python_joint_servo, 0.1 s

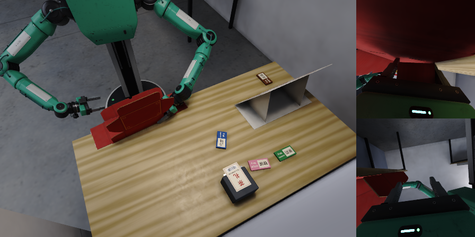R joints 39 61 -74 103 142 -55 75, 413 -171 825, -23 93 -30, -97 -24 0, 75. L joints 44 47 -69 92 114 -39 112, 584 129 797, 15 -83 -54, 98 19 -2, 84. Torso joints 640. Base. Camera 1278 97 1777, -54 12 -83, 27 96 -3
right.servo_j([0.678, 1.064, -1.288, 1.802, 2.486, -0.961, 1.304])
right.gripper.move(0.075)
left.servo_j([0.776, 0.827, -1.207, 1.606, 1.984, -0.680, 1.960])
left.gripper.move(0.084)
torso.move(0.640)
base.move(0.000, 0.000, 0.000)

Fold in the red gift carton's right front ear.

right.servo_j([0.680, 1.062, -1.288, 1.801, 2.485, -0.961, 1.307])
left.servo_j([0.776, 0.826, -1.221, 1.607, 1.952, -0.662, 1.960])
